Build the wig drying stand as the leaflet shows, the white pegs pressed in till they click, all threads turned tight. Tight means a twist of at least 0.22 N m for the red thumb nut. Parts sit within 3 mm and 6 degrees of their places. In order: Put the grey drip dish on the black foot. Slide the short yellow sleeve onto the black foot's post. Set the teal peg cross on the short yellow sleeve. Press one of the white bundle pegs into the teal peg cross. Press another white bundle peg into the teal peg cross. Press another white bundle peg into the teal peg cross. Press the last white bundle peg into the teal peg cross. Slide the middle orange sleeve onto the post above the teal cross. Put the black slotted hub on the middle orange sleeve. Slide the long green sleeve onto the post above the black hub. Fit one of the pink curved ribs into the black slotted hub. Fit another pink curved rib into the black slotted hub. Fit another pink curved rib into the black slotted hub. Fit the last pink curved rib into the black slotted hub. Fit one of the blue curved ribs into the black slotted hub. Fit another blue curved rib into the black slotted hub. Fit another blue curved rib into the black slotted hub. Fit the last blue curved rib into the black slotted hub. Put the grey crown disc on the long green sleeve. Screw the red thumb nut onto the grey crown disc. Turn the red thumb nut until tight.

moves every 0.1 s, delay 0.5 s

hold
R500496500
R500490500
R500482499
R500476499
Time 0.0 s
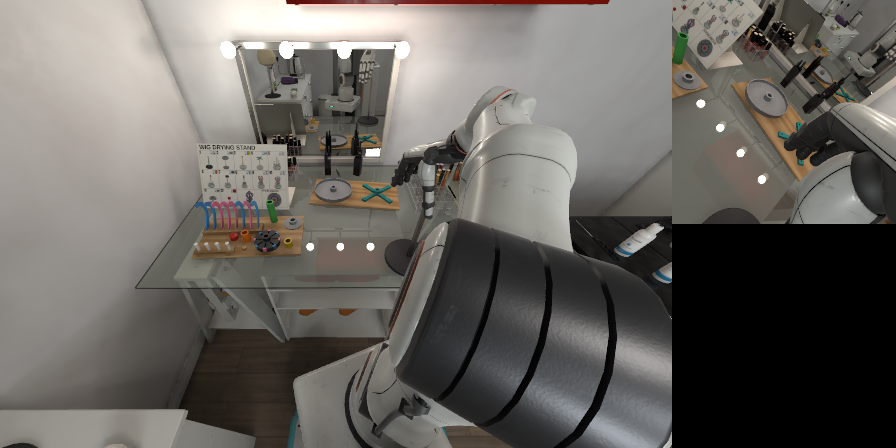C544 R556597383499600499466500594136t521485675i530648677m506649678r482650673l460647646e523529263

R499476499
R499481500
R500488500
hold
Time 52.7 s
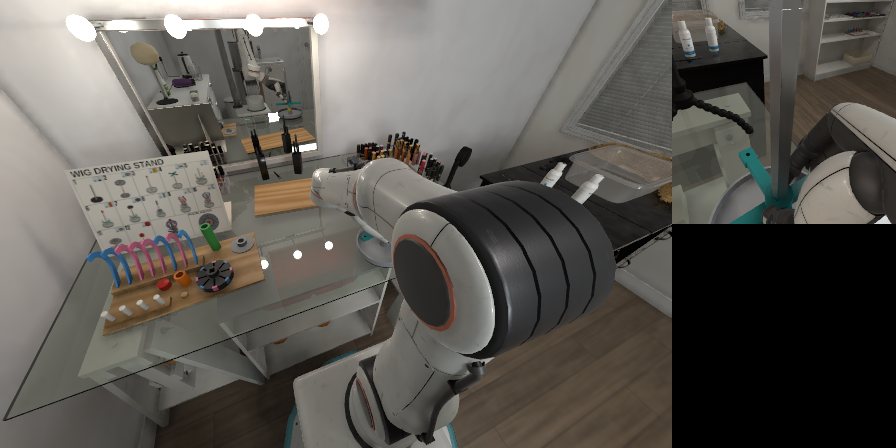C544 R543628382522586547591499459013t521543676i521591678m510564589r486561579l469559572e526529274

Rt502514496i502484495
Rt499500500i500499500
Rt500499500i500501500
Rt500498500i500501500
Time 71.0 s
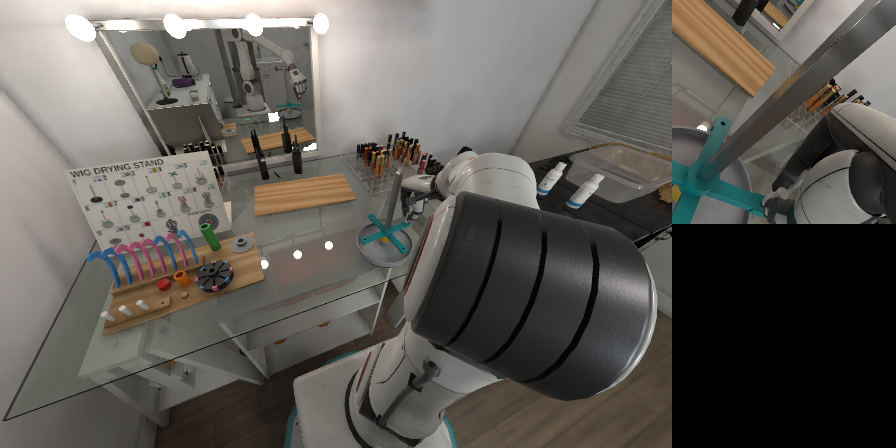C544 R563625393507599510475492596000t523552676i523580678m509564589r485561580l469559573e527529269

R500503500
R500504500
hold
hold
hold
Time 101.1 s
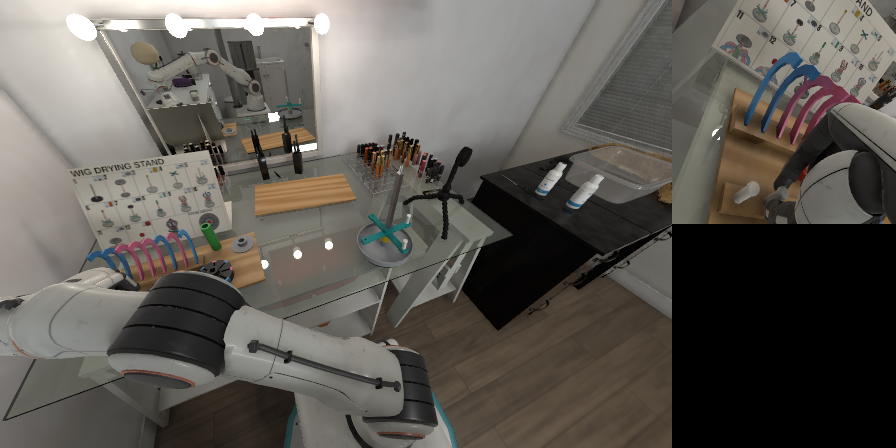C544 R358644318510599508495492600000t521551677i522583678m509562606r486557593l469556584e460560274

R501497499m500500495r500500496l501501497
R501496500r500500496l500501497
R501496500m500500496r500501496l500501497
Rm500500496r500501496l500501497
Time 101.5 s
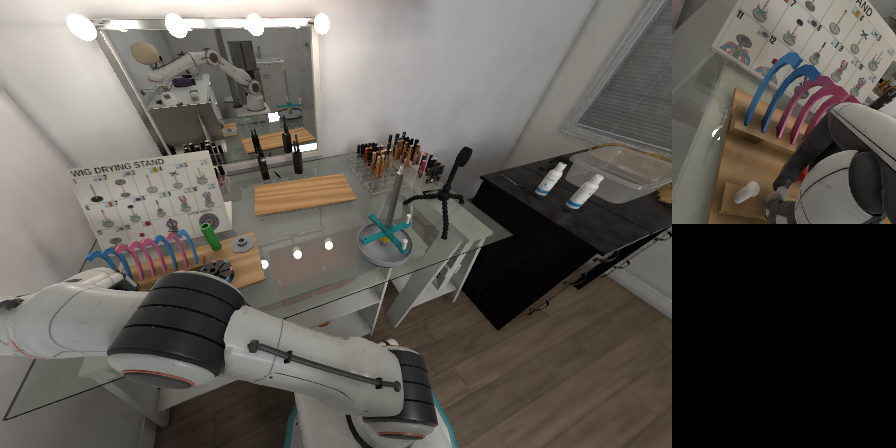C544 R358644318510599508495492600000t521552676i523581678m509562602r486557590l470556581e460560274

hold
Rm500501496r499502498l500501498
hold
hold
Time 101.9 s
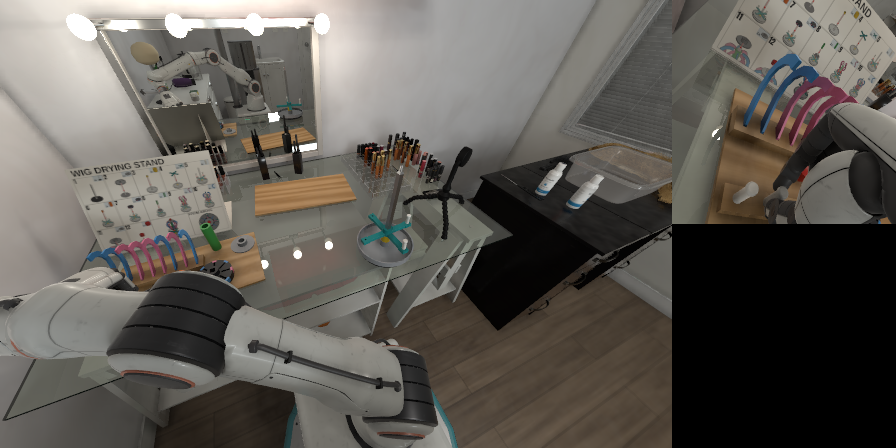C544 R358643318510599508495492600000t521552676i523581677m509562597r486557586l470558577e460560274

R502497500t501508498i501493498r500501499
R502493500t501511497i501490497m500500499r500502498l500500499
R503485501500501500500m500500498
R505479501t501511497r500501498l500500498
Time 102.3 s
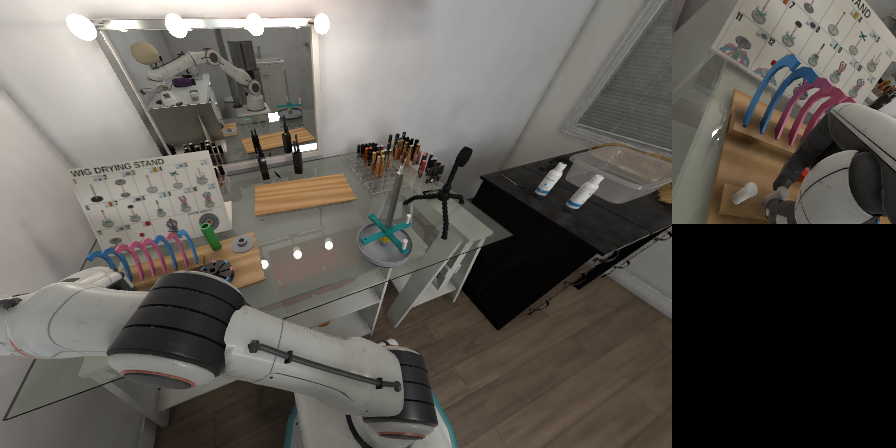C544 R358643318510599508495492600000t521552676i523581677m509563592r486559582l469559574e460560274

R515476504500502500500
R527476508500504500500
R542480514500506500500
R553486518500508500500
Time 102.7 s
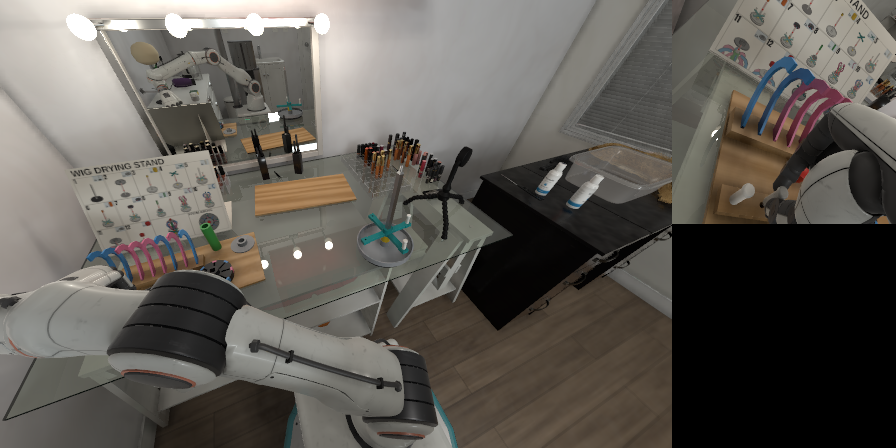C544 R358640318510599508496492600000t521553676i523581677m509563591r486561581l469559574e461559274

R560491520499509500500
R562493520499510499500
R565493521500510498500
R564493521500510498500
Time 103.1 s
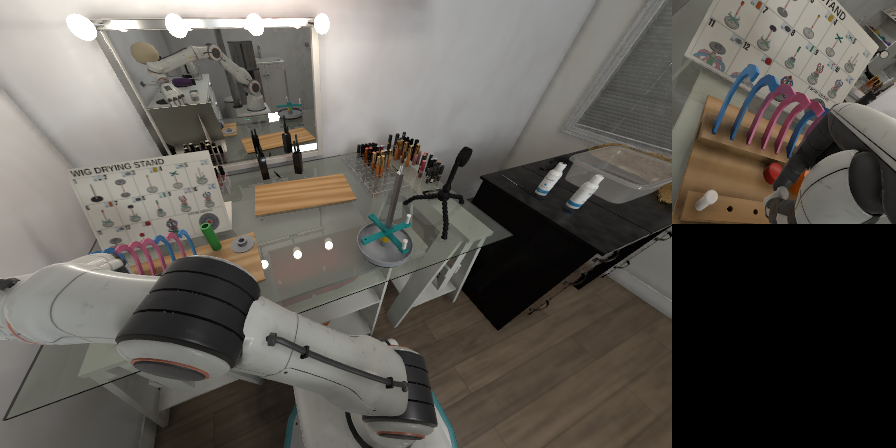C544 R369630322510599508501492600000t521553676i523581678m509563590r486561580l469559572e470550275

R564493521500510498500
R565493521501510498500
R565493521501510498500
R565494521500510498500
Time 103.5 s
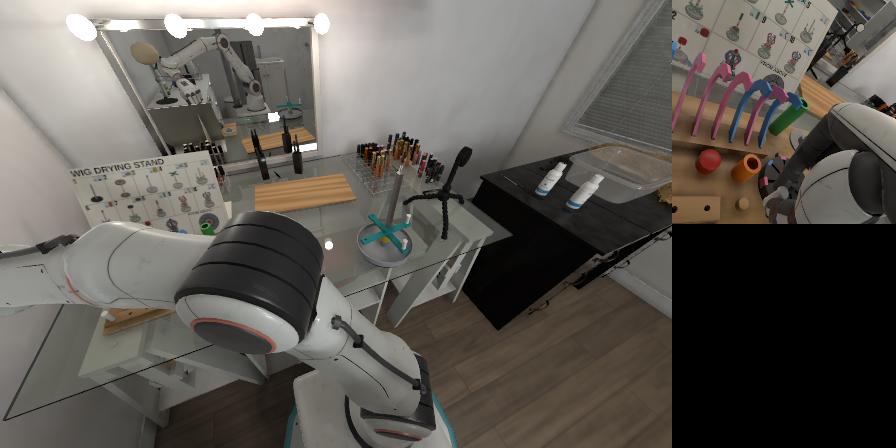C544 R396627330510599506515493599000t521553676i523581678m509563590r486561580l469559572e489538276

R565494522500510499500
R564493521500510499500
R565492521500510498500
R565493522501510498500
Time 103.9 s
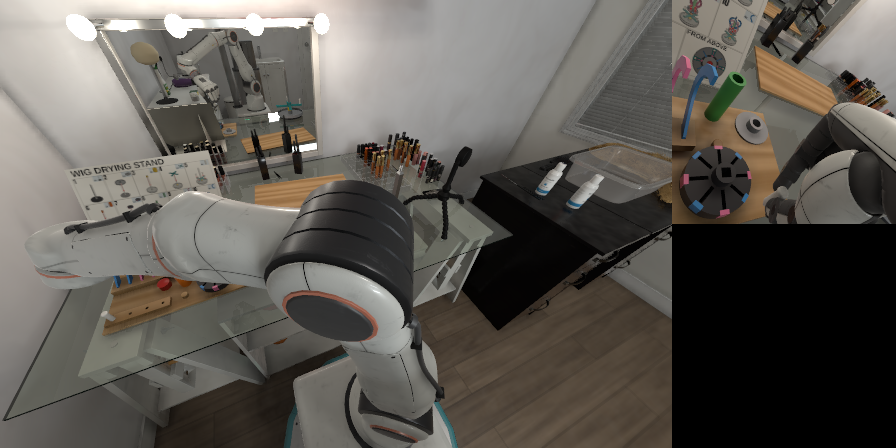C544 R424624340511599504529493595000t521553676i523581678m509563590r486561580l469559572e508531276

R565493522501510498500
R564493521501510498500
R565493521501510498500
R565493521501511498500
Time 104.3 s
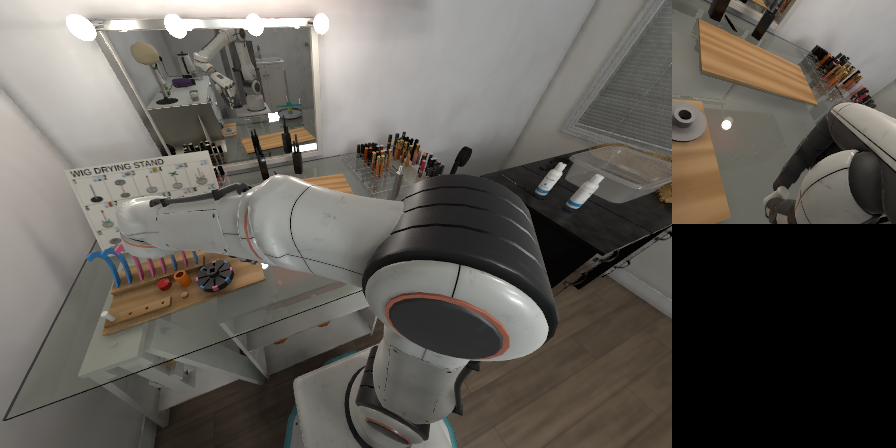C544 R451621349511599502543494590000t521553676i523581678m509563590r486561580l469559572e525529271

R565493522501511498500
R565492522501510497500
R563493521501509497500
R560495520501509498500
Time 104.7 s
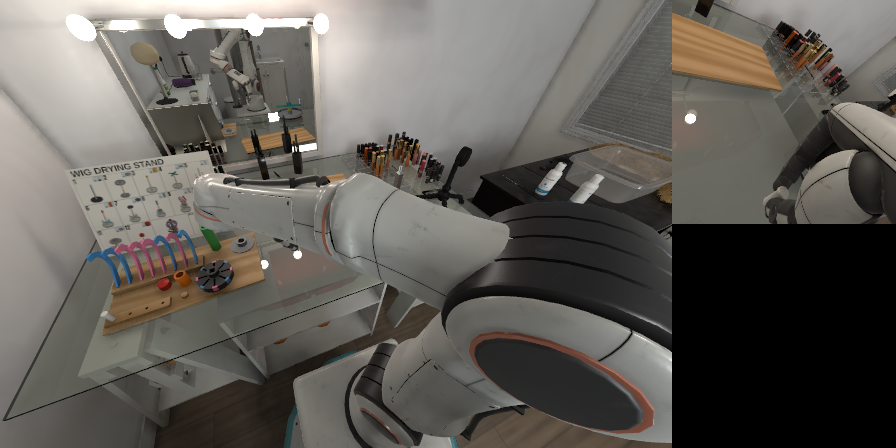C544 R479618358511599500555494583000t521553676i523581678m509563590r486561580l469559572e536529263

R550501517501508498500
R537506513501506498500
R522512508501504498500
R511514504
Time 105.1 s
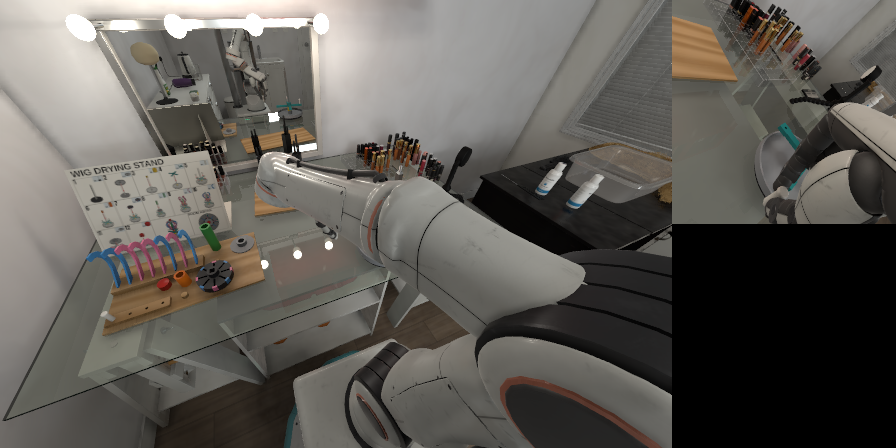C544 R507615367511599498567494574000t521553676i523581678m509563590r486561580l469559572e537530255

R504512502
R501508501
hold
R500501500
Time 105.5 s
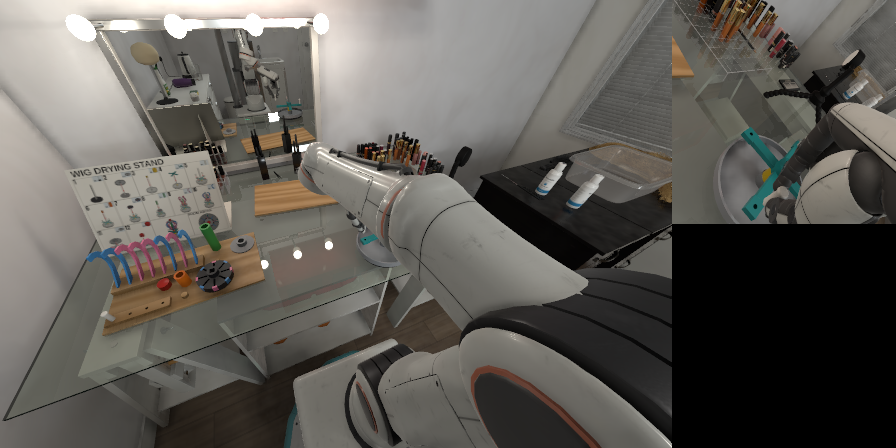C544 R523618373511599497573494568000t521553676i523581678m509563590r486561580l469559572e533530255

hold
hold
hold
hold
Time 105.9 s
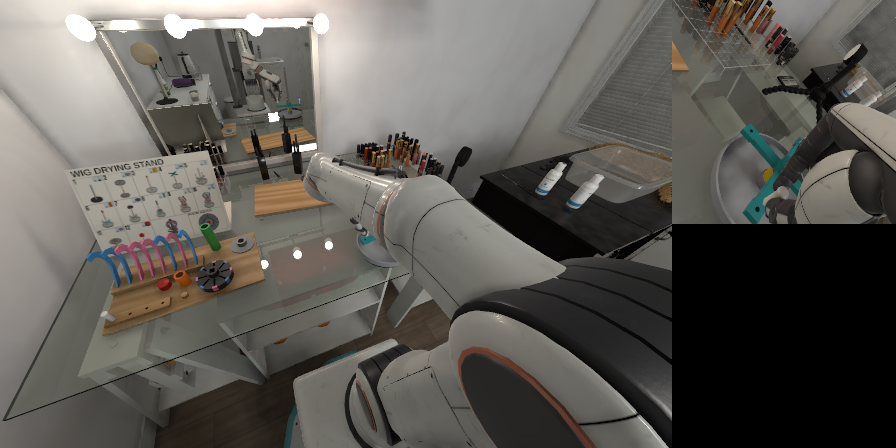C544 R525622373512599497574493567000t521553676i523581678m509563590r486561580l469559572e533530256

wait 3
R500501499501500500500
R500503498502500501500
R500504497502500501500
R500504497503500501500
R500504498503500501500
R500505499
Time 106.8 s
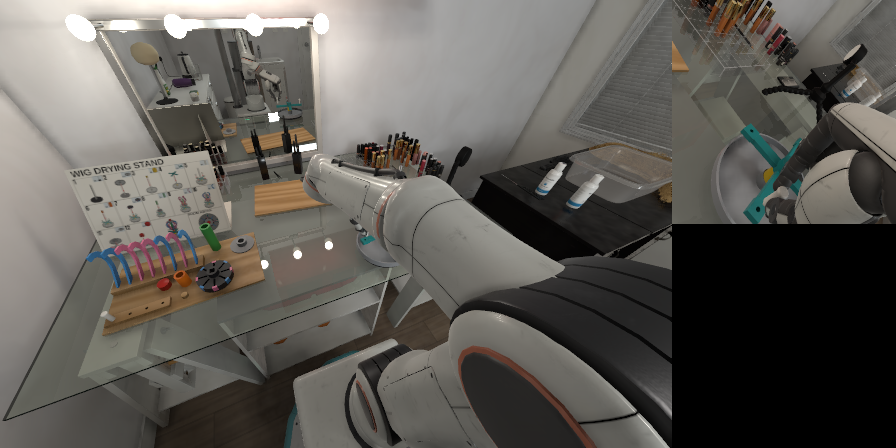C544 R524622373513599498574492567000t521553676i523581678m509563590r486561580l469559572e533530256

R500503500500500501500
R500502500
hold
hold
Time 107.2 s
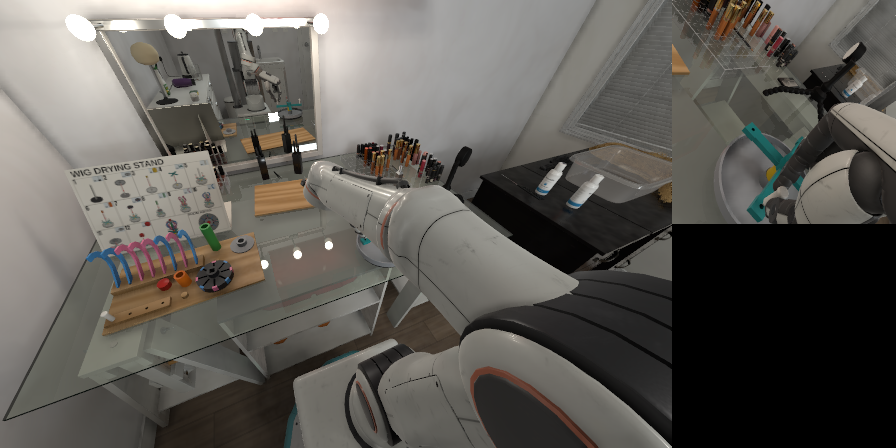C544 R524624372511599502574490567000t521553676i523581678m509563590r486561580l469559572e534530254

hold
hold
R501501500
R500503500
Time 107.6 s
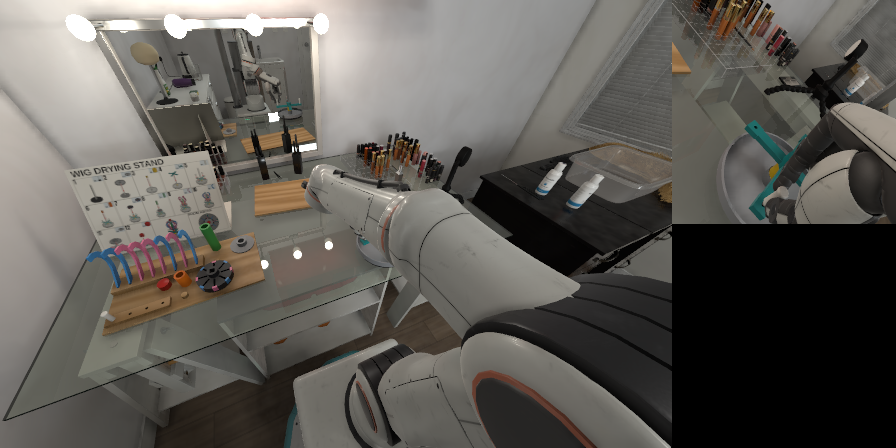C544 R524625372510599502574491567000t521553676i523581678m509563590r486561580l469559572e534530254

R500504500t502511497m500501499
R500503500
R501503499
hold
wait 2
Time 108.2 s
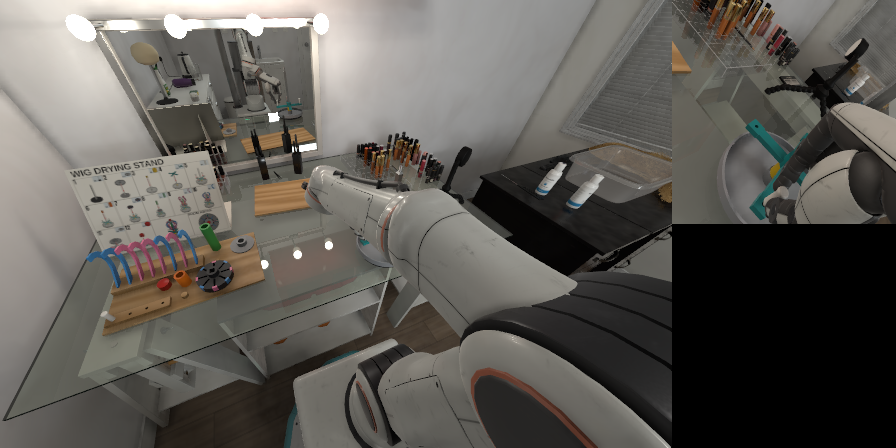C544 R524626372510599502574491567000t521553676i523581678m509564590r486561580l469559572e534530254

R500504500t503520493i503481493m500499502r500500501l501500501
R500505500t505533486i506469486
R500508499t506536484i507465484m500499501
R500510499t506536484i507464483m500500499r499501499
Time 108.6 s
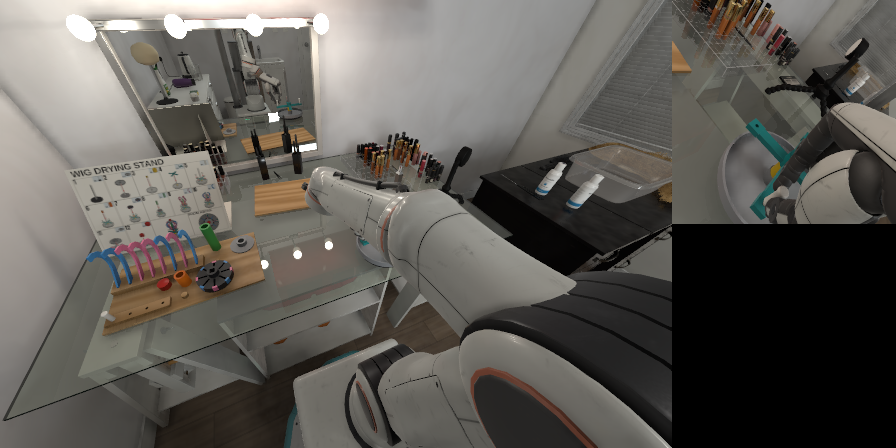C544 R524626372510599502574491567000t521553676i523581678m509565589r486561580l469559572e534530254

R500512499l500500499
R501514499
R501514499t505535484
hold
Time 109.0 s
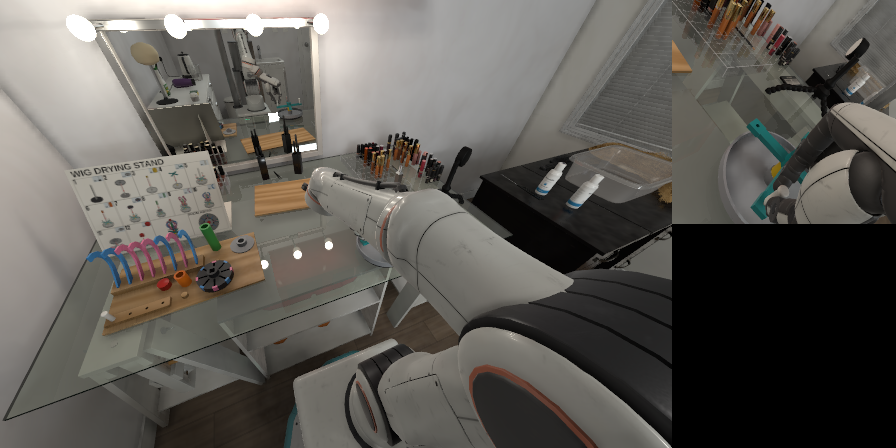C544 R524627373510599503574491567000t521555676i523581677m510563591r486561581l469559573e534530255

R501510499
R501507499
R501503499
R501501499
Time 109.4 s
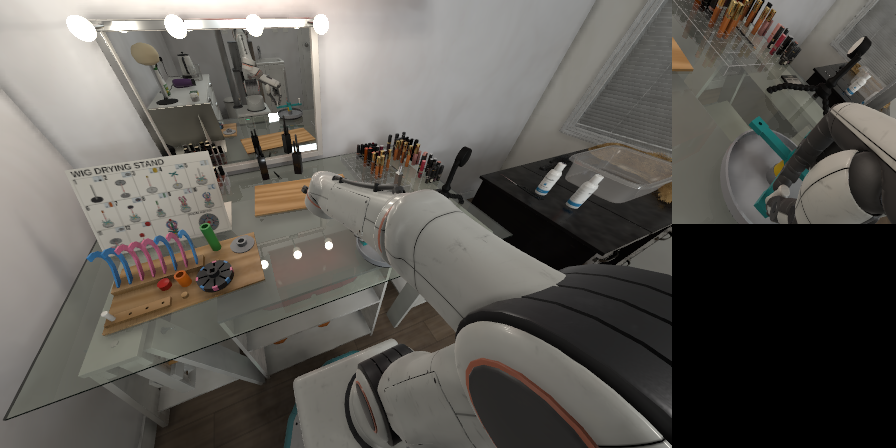C544 R524628373510599503574490567000t521555675i523581677m510564590r485561580l468559572e533530255

R501501499
hold
hold
R500501500t502519493i503481493
Rt501500500i500499500
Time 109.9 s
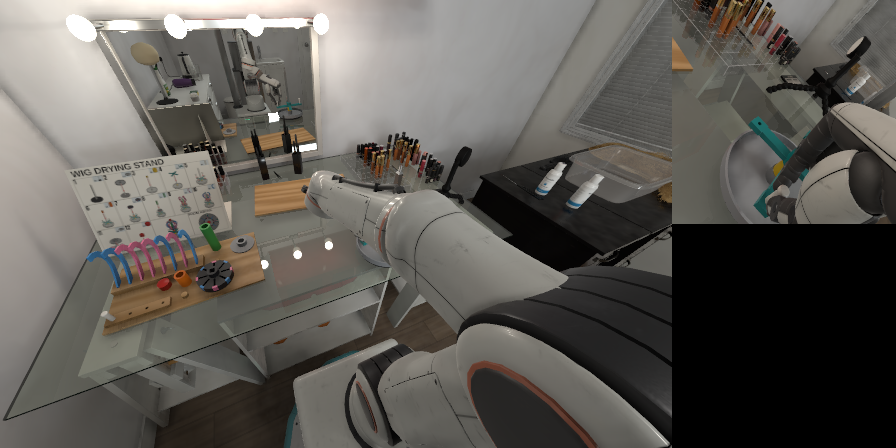C544 R524628372510599503574491567000t521555675i523581677m510564590r485561580l468559572e534530255

Rt500499500i500501500
Rt500499500i500501500
Rt500499500i500502500
Rt500498500i500502500
Rt500493500i499505500m500500503r500497504l501498504
Rt501493500i499505500m499498510r500498504
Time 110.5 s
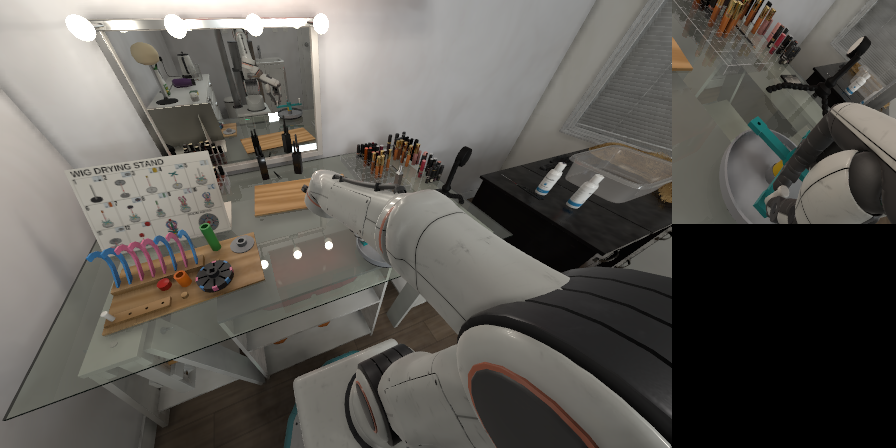C544 R524628372510599502574491567000t521553676i523582678m510564590r485561580l468559572e533530255

Rm499500508r500497509l501497508
Rt501498501i499500500m500500504r500500506
R501498500i500498500m500500503r500499504
R501495500i500498500m500500503r500500503l501500502
R500489500i500499500r500500503l501500502
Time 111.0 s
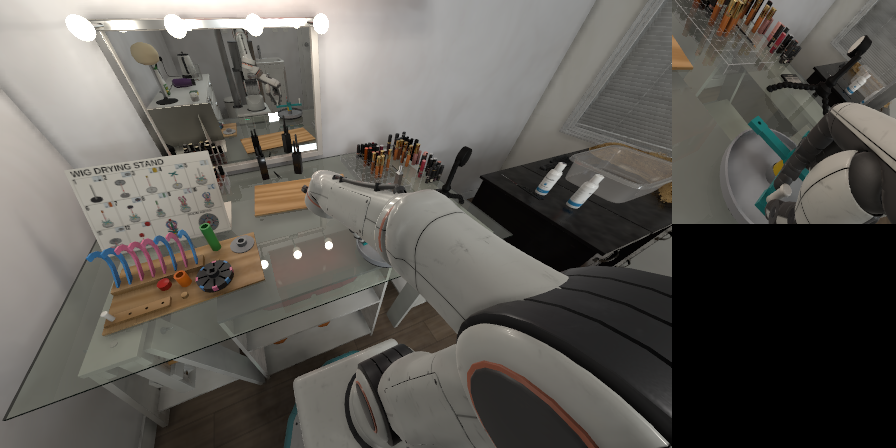C544 R524628372510599502574491567005t520548676i522586678m510563591r485559582l469558574e533530255

R499482500m500500503r500500503l501500503
R495479497t500502500i500499500m500499505r500499503
R487478495500498500500t500510498i501491498m500499503r500499501l501500500
R473483491500496500500t500503500i500497500m500500503r500499502l500500501
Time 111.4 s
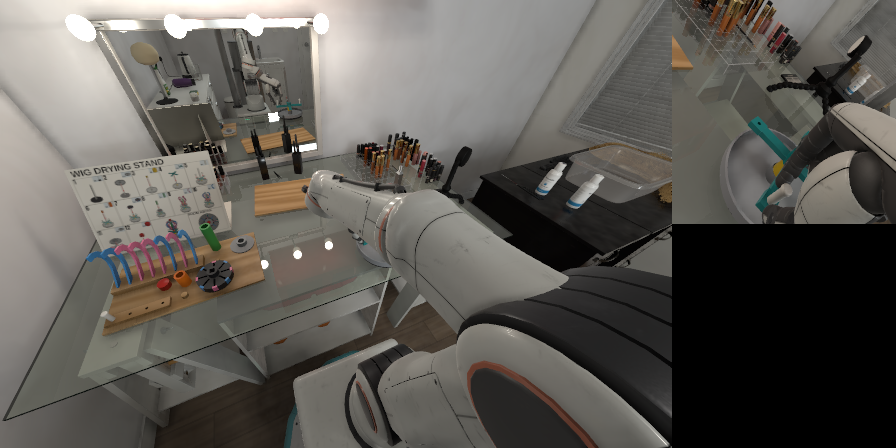C544 R524628372510599502574491567009t521545677i522588678m509562599r486558589l469556581e534530254

R458492486499495500500t501508498i501492498m499500500r500500499l501500500
R446500482499493500500t500497501i500502501m500500501r500500501l500500501
R439506480499492500500
R436509479498492501500i499504501m500500501
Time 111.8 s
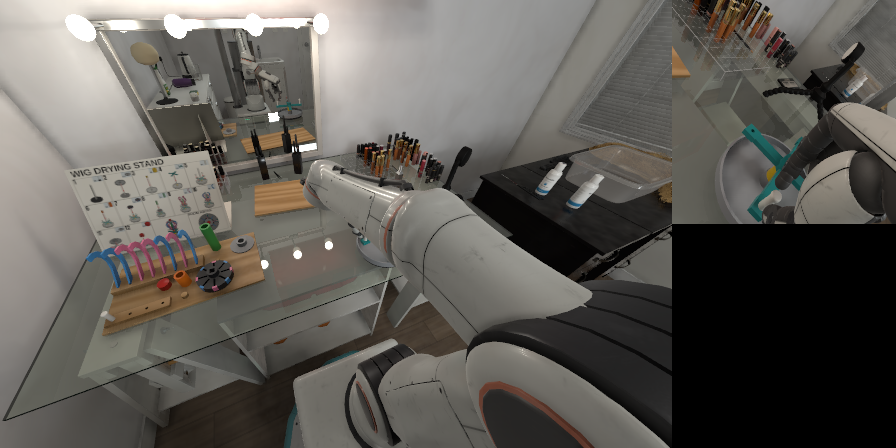C544 R522620371510599503573491567007t521546677i522587678m509562604r486557593l470555584e536531252

R434510478498491501500
R434509477498491501500
R435509477498491501500
R434509478498491502500
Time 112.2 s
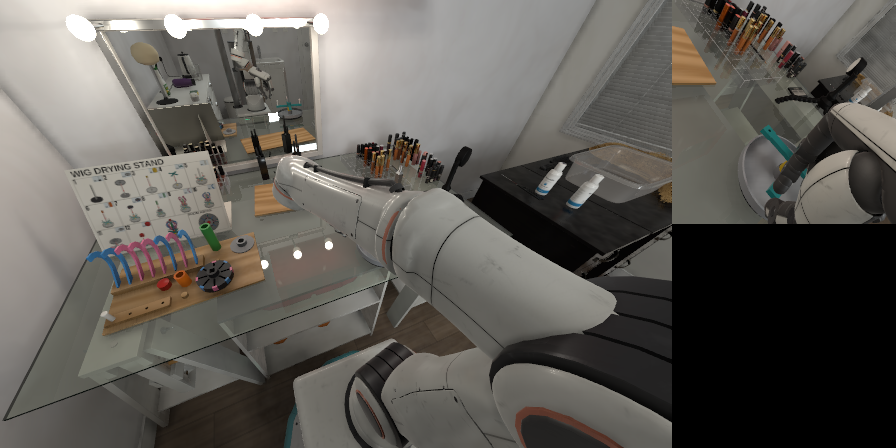C544 R503617365511599504567489573000t522551676i523582677m509562605r486557593l470555584e539531256

R434509478498491502500
R435509478498491501500
R435509478498492501500
R435509478498492502500
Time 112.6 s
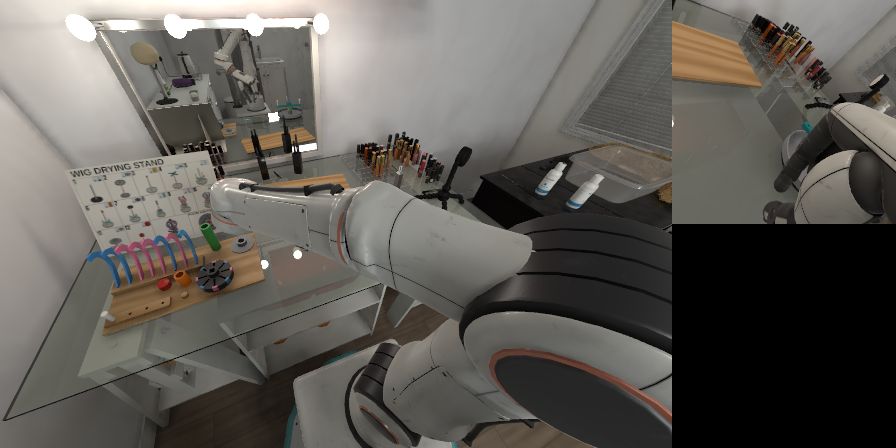C544 R475620355512599505557489581003t521548677i522584678m509562606r486557594l469555585e532529267

R435509478498491502500
R435508478499491501500
R436508478499491501500
R436508477499491502500
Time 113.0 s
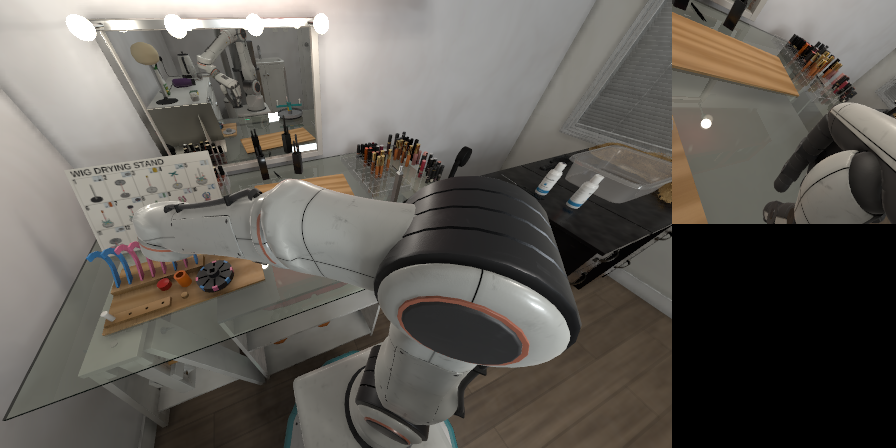C544 R446624345513599505546489588003t521548677i522584678m509562606r486557594l469555585e516530274

R435508477499491502500
R435508478499491501500
R434509478499491501500
R434509478499491501500
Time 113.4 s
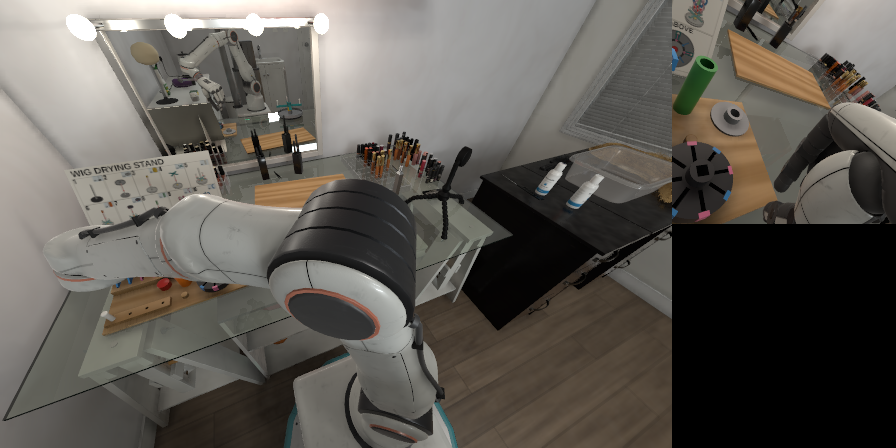C544 R417628336513599506535490593003t521548677i522584678m509562606r486557594l469555585e496535277

R435508478499491501500
R439507479499491502500
R446507482500492502500
R459506486500494502500
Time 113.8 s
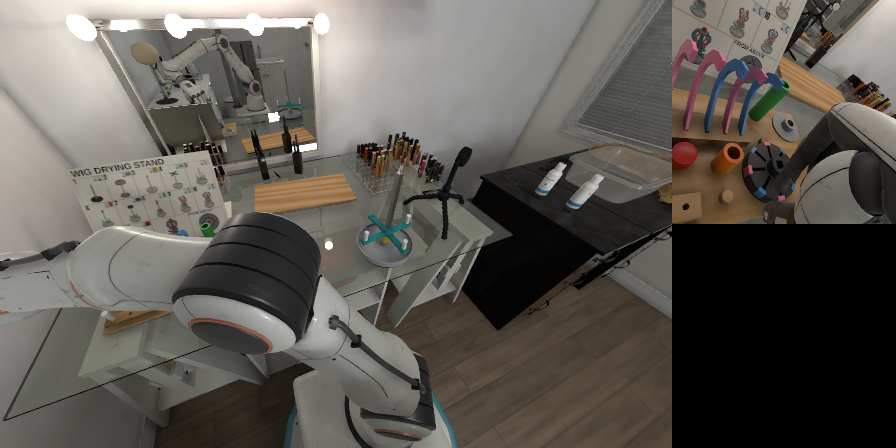C544 R389632326513599506523491597003t521548677i522584678m509562606r486557594l469555585e476546276

R472504491500496502500
R484501495
R494500498
R499500500499499501500
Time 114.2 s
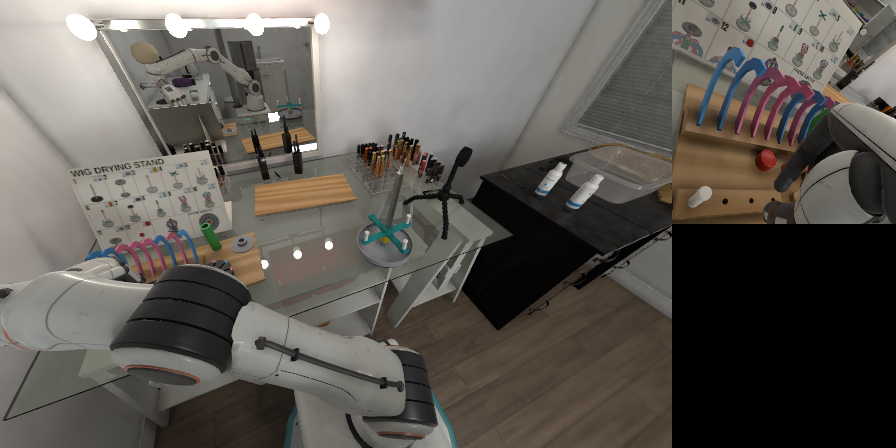C544 R362635316513599507510492599003t521548677i522584678m509562606r486557594l469555585e457564273

hold
hold
R500500500t500497500i500504500
R499501501
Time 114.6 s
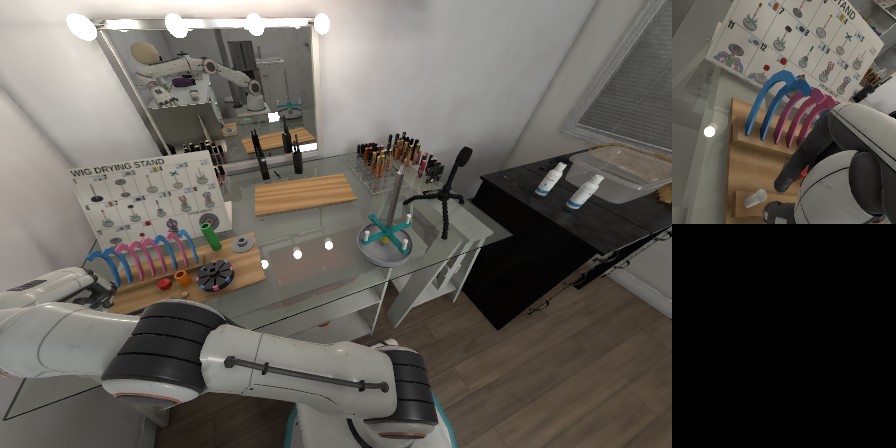C544 R351637313512599508506491599003t521548677i522584678m509562606r486557594l469555585e451574272

R499503502
R498505502
R498508502
R499510502
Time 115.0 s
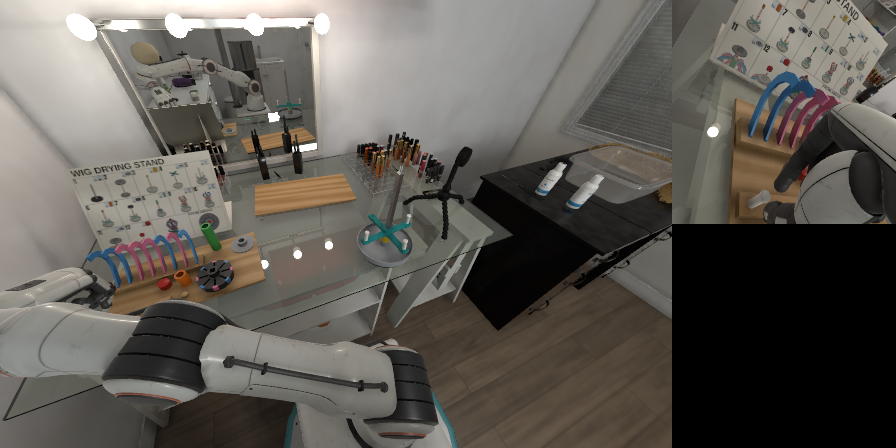C544 R350637313511599507505492600003t521548677i522584678m509562606r486557594l469555585e451573272

R500509501501500501500
R500508500
R501505499
R501502500
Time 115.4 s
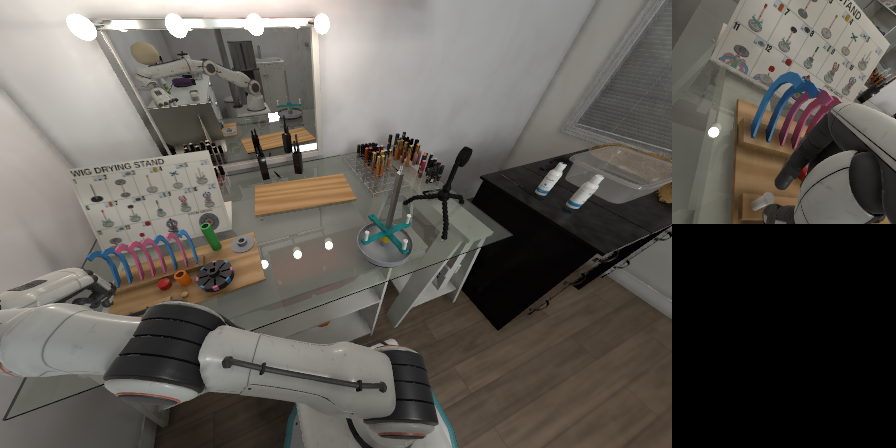C544 R349639314511599507505492600008t521545677i522587678m509562606r486557594l469555585e449576273

R501500500
hold
Rt500504500i500498501
Rt500507500i500496501
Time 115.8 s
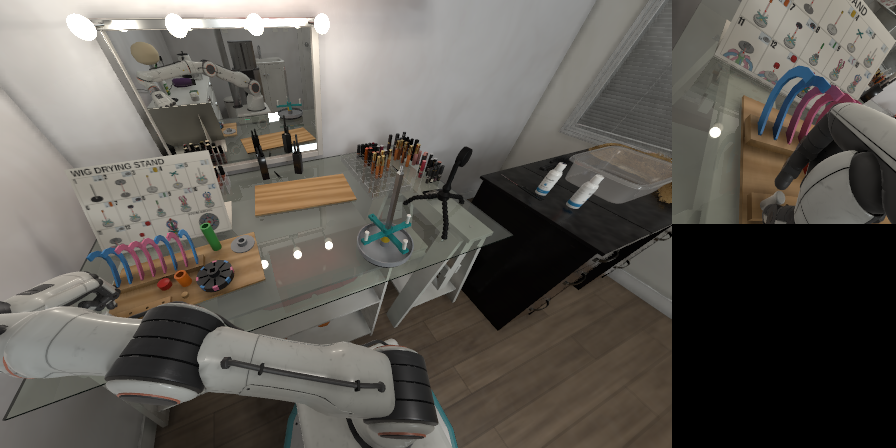C544 R349643314511599508505492600008t521545677i522587678m509562606r486557594l469555585e449576273

Ri500495500
Rt500506500i500493500
Rt500505500i501493500
Rt500502499i500497499
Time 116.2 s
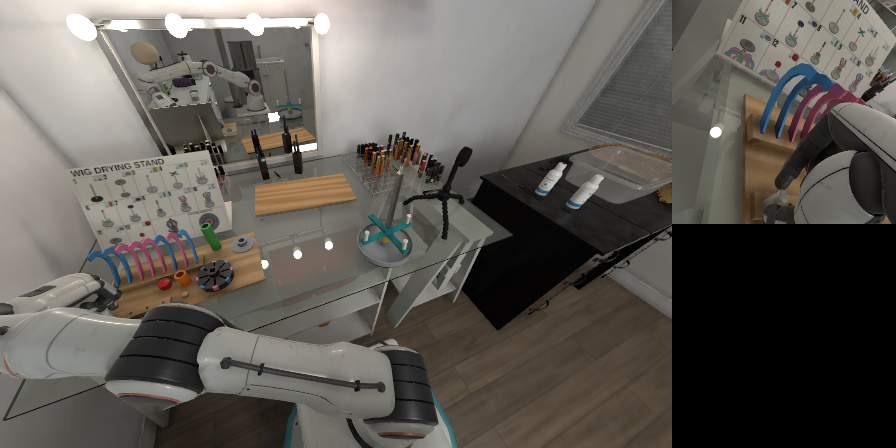C544 R349644314510599508505492600008t521546677i522587678m509562606r486557594l469555585e449576273

Rt501506497i501494497m500500497r500500497l501501498
Rt501508497m500499495r500500496l501501496
Rt501509498i501493498r500500496
R501498500m500500495r500500496l501501496
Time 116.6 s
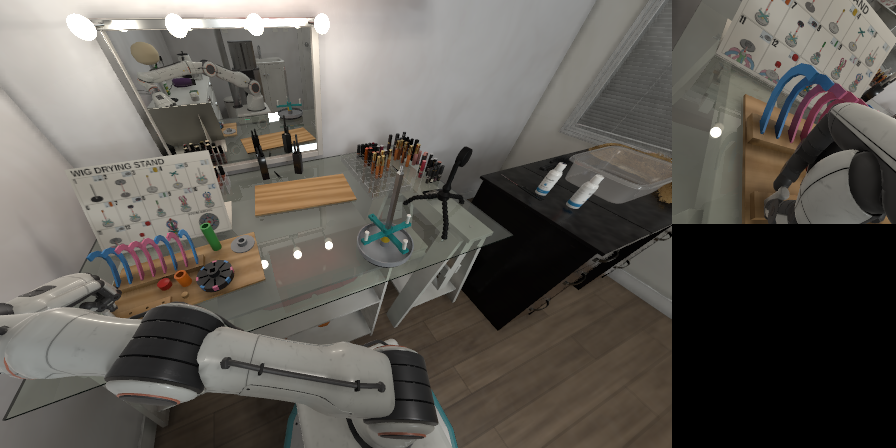C544 R349644314510599508505492600000t521552677i522583679m509562606r486557594l469555585e449576273

R501497500m500500495r500500496l501501497
R502496500r500501496l501501497
R502496500m500500496r500501496l500501497
R501497500m500500496r500501496l500501497
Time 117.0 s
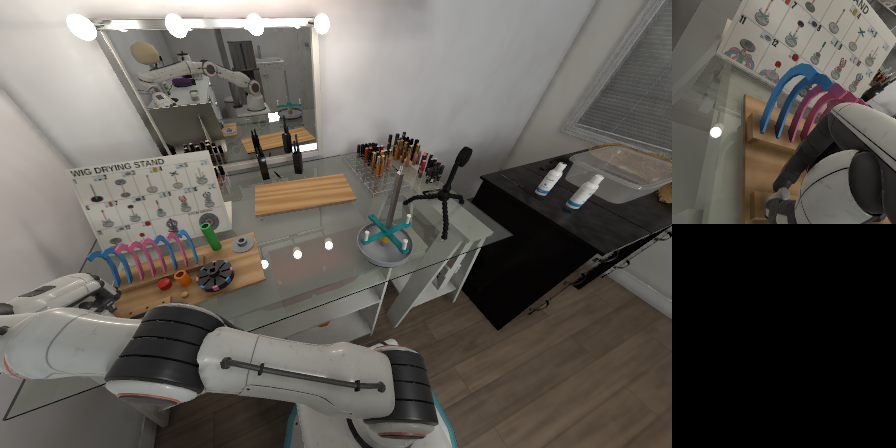C544 R349644314510599508505492600000t521552676i523581678m509561602r486557591l470556582e449576272

hold
Rm500501497r500501498l500501498
hold
Rm500501498r499502498l500500499
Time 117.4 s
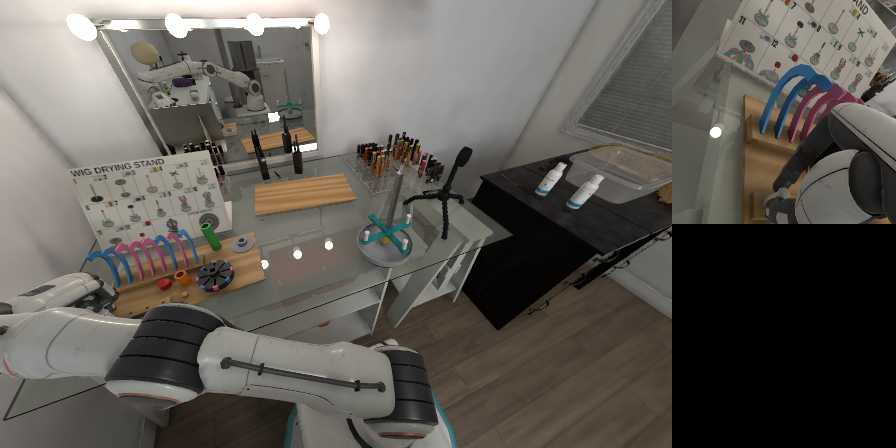C544 R349643314510599508505492600000t521553677i523581679m509561597r486558586l470557578e450576273

hold
hold
hold
hold
R502498500
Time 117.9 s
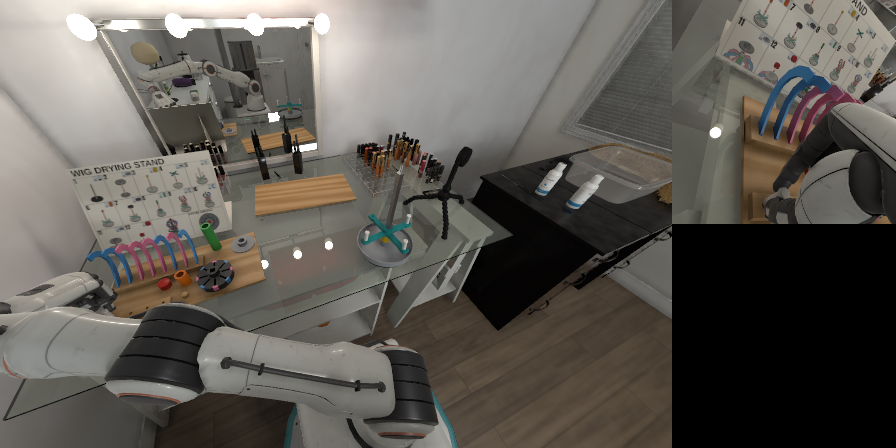C544 R349643314510599508505492600000t521553677i523581679m509563592r485560581l469559574e449576273

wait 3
R501497500t501509497i502491497
R502494500t501513496i502487496m500500499
R503486501t501514496m500501498r500501499l501500499
R506478503500501500500r500501498
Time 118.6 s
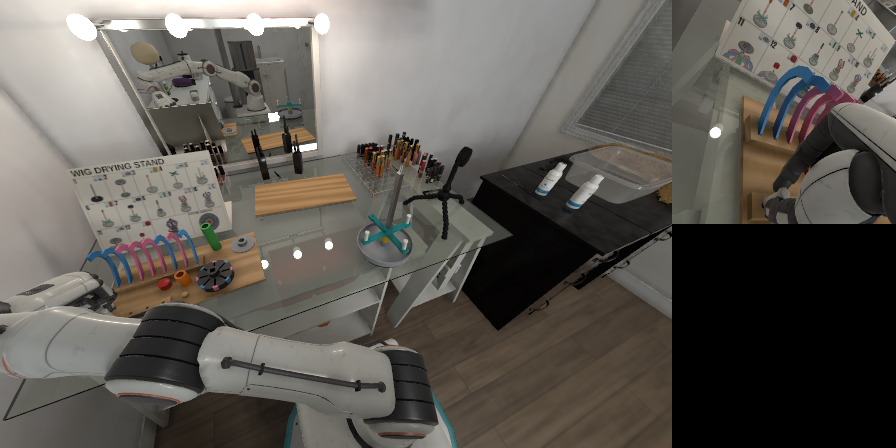C544 R349642314510599508505492600000t521553677i522581679m509563592r485560581l469559574e450576273

R514475508499502500500l500501499
R524477515499503500500
R537481524500505500500
R546488530500507500500
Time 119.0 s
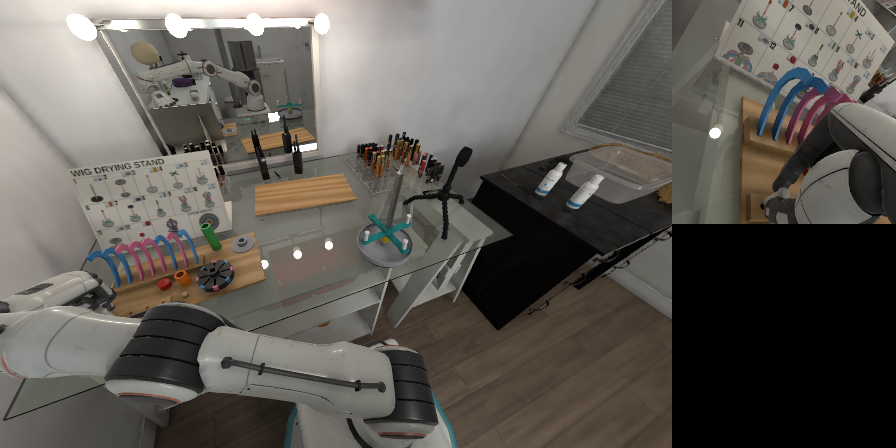C544 R349641314511599508505492600000t521553677i523581678m509563592r485560581l469559574e450575273

R552492534500508500500
R555493536500508499500
R557493537501508499500
R558494537501508499500
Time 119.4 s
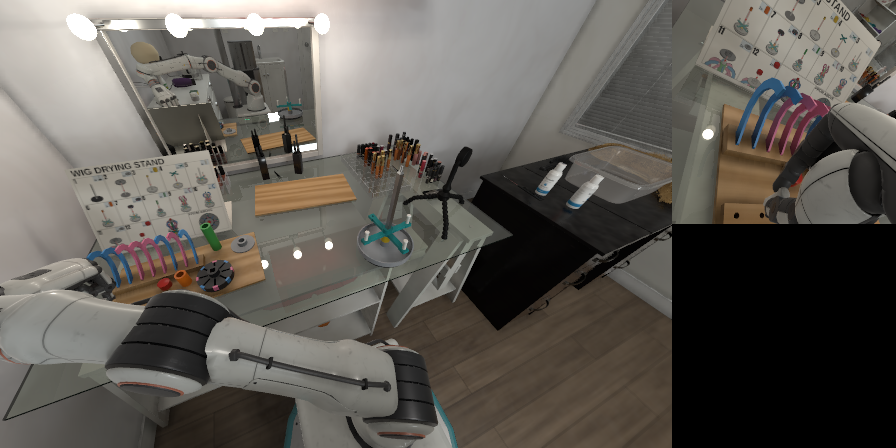C544 R356631319510599507509492599000t521553677i523581679m509564590r486561580l469560573e458563275

R558494538500508499500
R557494538500508499500
R557494538501508498500
R557494538501509498500
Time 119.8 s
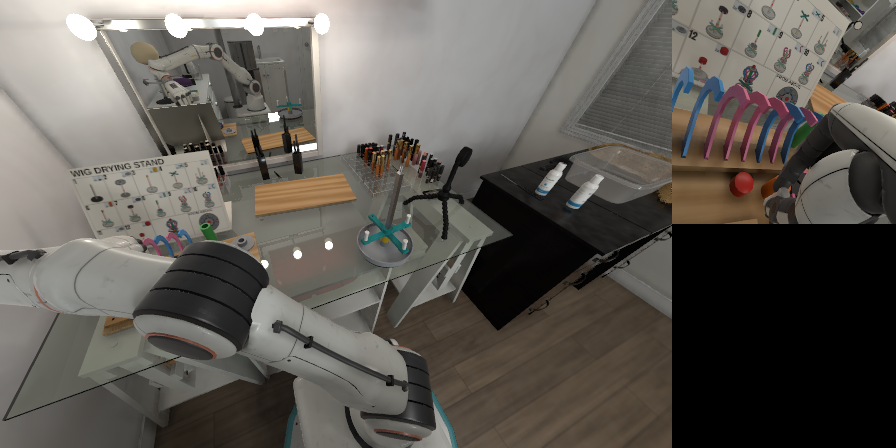C544 R379628334510599505520493598000t521553677i523581679m509564590r486561580l468560573e474548280

R557493537500509499500
R557493536500508499500
R559494534501508499500
R560494531501508498500
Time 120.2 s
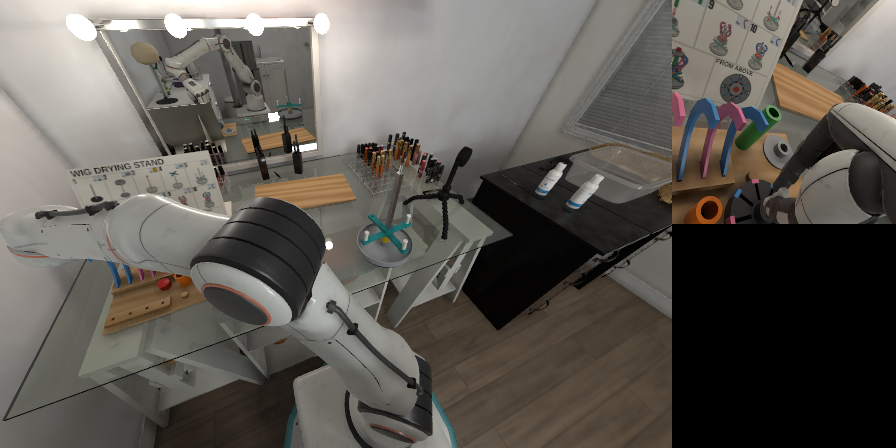C544 R403625351511599504531493595000t521553677i523581679m509564590r486561580l468560573e489539283

R562493527501508498500
R564493523501508499500
R565494521501509499500
R566494521501509498500
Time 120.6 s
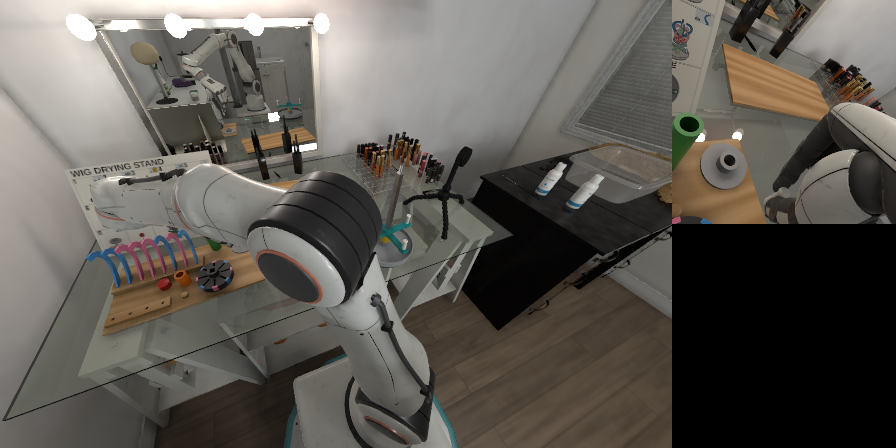C544 R428623367511599502543494590000t521553677i523581679m509564590r486561580l468560573e502534285

R565494520501508498500
R565493520501508499500
R566493520501508499500
R566493521501508498500
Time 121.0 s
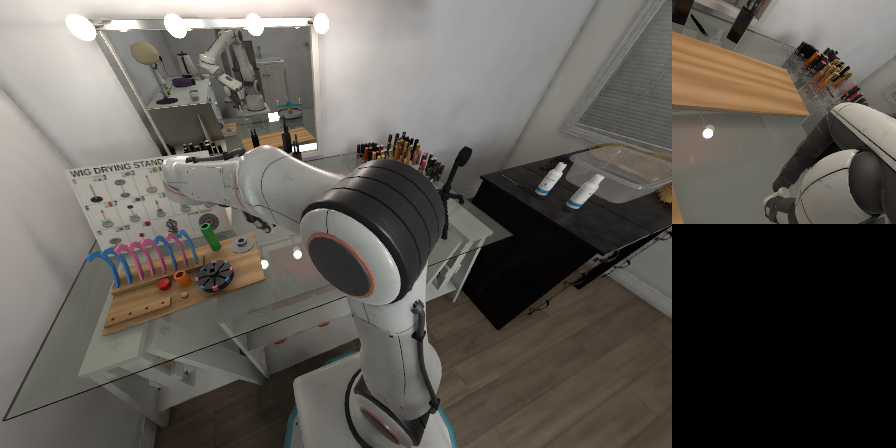C544 R455621378511599500553494584000t521553677i523581679m509564590r486561580l468560573e513531282

R565494520501509498500
R565494520501509498500
R565494520501508498500
R561495519500507498500
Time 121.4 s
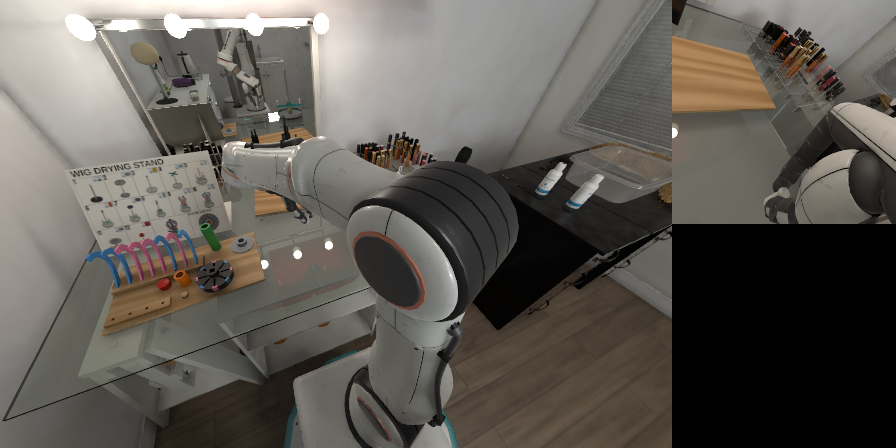C544 R483618387511599499563494577000t521553677i523581679m509564590r486561580l468560573e521529278

R551500516501507498500
R539506513501505498500
R525511508501503498500
R512514505
